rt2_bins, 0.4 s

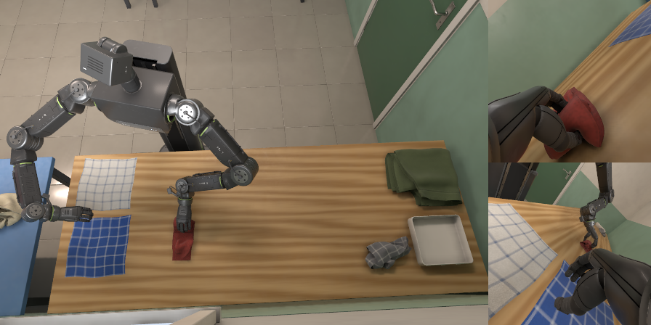R 485 -203 874, -5 13 -99, -34 93 14, 35, tips 12 16 105, 18 63 105, 3 63 105, -11 64 102, -23 65 92. L 430 210 799, 32 4 -95, -94 -10 -33, 29, tips 13 -21 103, 17 -62 105, 3 -63 105, -11 -60 102, -23 -62 92. Base. Camera 646 539 2217, -37 -8 -92, -20 98 0

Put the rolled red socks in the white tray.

0 128 128 128 128 128 128 145 128 128 128 128 128 128 128 128 128 128 128 128 128 128 128 131 128 128 130 113 128 187 128 124 128 128 131 128 128 130 128 128 129 128 128 130 128 128 128 128
